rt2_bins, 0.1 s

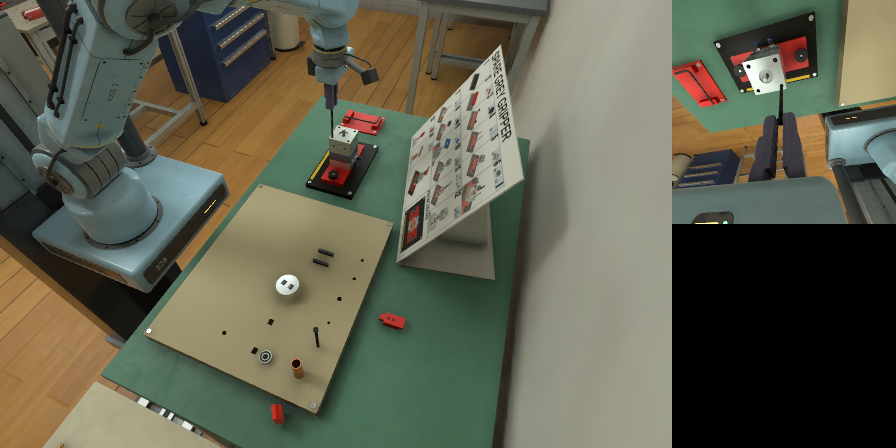R 430 328 173, -1 -1 -100, -1 -100 1, 7. Base. Camera 712 -303 602, -26 58 -77, 92 38 -2

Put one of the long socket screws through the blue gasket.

0 128 128 119 128 128 128 254 128 128 128
